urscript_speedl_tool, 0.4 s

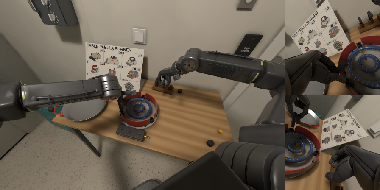R 110 385 449, -1 100 0, -72 0 70, 20, tips 10 22 104, 18 55 105, 3 55 105, -8 34 56, -18 33 50. L -110 416 367, 2 100 2, 17 1 -98, 7, tips 14 -30 105, 18 -50 106, 5 -49 105, -8 -34 55, -18 -33 50. Base. Head -26 46. Camera 557, 0 72 70, 100 0 0

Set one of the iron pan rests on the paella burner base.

speedl(in_tool([0.000, 0.000, 0.000, 0.00, 0.00, 0.00]), a=5) # right
rq_move(190) # right
set_thumb([0.000, 0.000, 0.000]) # right
set_index([0.000, 0.000, 0.000]) # right
set_middle([0.000, 0.000, 0.000]) # right
set_ring([0.000, 0.000, 0.000]) # right
set_little([0.000, 0.000, 0.000]) # right
speedl(in_tool([-0.001, 0.001, 0.003, 0.00, 0.00, 0.00]), a=5) # left
rq_move(255) # left
set_thumb([0.000, 0.000, 0.000]) # left
set_index([0.000, 0.000, 0.000]) # left
set_middle([0.000, 0.000, 0.000]) # left
set_ring([0.000, 0.000, 0.000]) # left
set_little([0.000, 0.000, 0.000]) # left
set_base([0.000, 0.000, 0.000])
set_head([0.00, 0.00])
